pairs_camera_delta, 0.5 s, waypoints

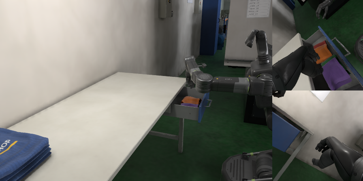R 750 -36 2039, -63 59 50, -67 -74 5, 34, tips 15 22 124, 21 72 126, 4 72 125, -12 71 122, -27 74 109. L 426 -32 1720, -4 98 19, -40 16 -90, 32, tips 15 -23 125, 21 -70 126, 4 -70 125, -12 -71 121, -27 -73 110. Base. Camera 1405, -3 -94 -33

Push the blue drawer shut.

R: position x=-1 y=+0 z=+1 rotation rx=+0.0 ry=+0.0 rz=+0.2 grip=+1 thumb thumb_x=+0 thumb_y=+0 thumb_z=+0 index index_x=+1 index_y=+1 index_z=-1 middle middle_x=+0 middle_y=-1 middle_z=-1 ring ring_x=+0 ring_y=-1 ring_z=+0 little little_x=+0 little_y=+0 little_z=+0 | L: position x=-5 y=-41 z=-22 rotation rx=-0.1 ry=-1.3 rz=-0.5 grip=+1 thumb thumb_x=+0 thumb_y=+0 thumb_z=+0 index index_x=+0 index_y=-1 index_z=+0 middle middle_x=+0 middle_y=+0 middle_z=+0 ring ring_x=+0 ring_y=+0 ring_z=+0 little little_x=+0 little_y=+0 little_z=+0 | base forward=+0 left=+0 turn_left=+0.0
